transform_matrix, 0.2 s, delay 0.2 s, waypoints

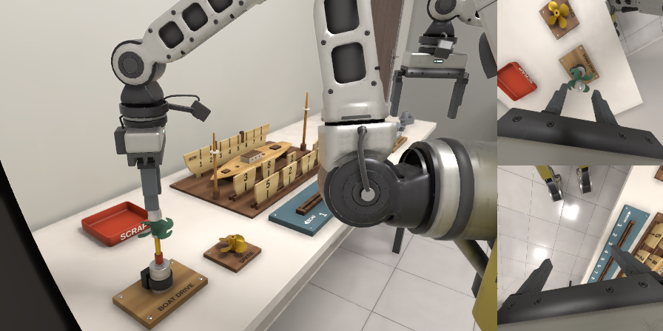R 403 17 1094, 0 0 -100, 0 100 0, 110. L 128 523 1003, 0 0 -100, -97 -25 0, 46. Base. Camera -372 328 1265, 92 7 -38, 9 -100 1
right matrix: -1.000 0.000 0.001 0.403 0.000 1.000 0.000 0.017 -0.001 0.000 -1.000 1.094; gripper: 0.110
left matrix: 0.247 -0.969 0.001 0.128 -0.969 -0.247 -0.004 0.523 0.004 0.000 -1.000 1.003; gripper: 0.046
base: 0.000 0.000 0.000

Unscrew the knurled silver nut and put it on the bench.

right matrix: -1.000 0.000 0.000 0.403 0.000 1.000 0.000 0.017 0.000 0.000 -1.000 1.094
left matrix: 0.240 -0.971 0.001 0.128 -0.971 -0.240 -0.004 0.524 0.004 0.000 -1.000 0.975; gripper: 0.040
